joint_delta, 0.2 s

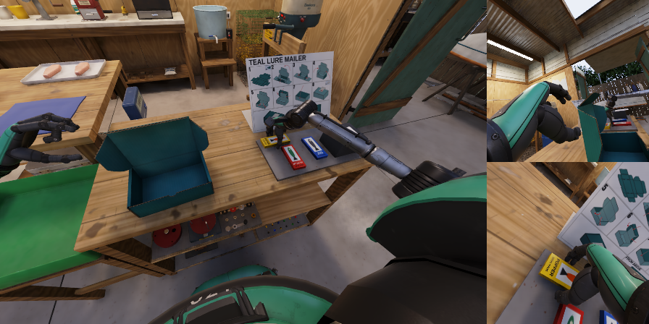R joints 35 54 -35 95 43 -60 28, 560 -322 25, -1 0 -100, 100 0 -1, 64, tips 14 7 124, 24 86 126, 6 87 125, -10 40 66, -21 39 60. L joints 35 37 -3 61 137 -91 -64, 513 275 212, -1 -94 -35, -36 33 -87, 59, tips 15 -10 124, 24 -84 126, 6 -84 125, -10 -40 66, -21 -39 60. Torso joints 286. Base. Head -18 46. Camera 111 -25 496, 60 -22 -77, -31 -95 3

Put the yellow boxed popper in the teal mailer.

R499500500499499501500496t501503500i500498500m500497500r500500500l500500500 Li500500499m500500500r499500500l501500500 B500500500 E500500
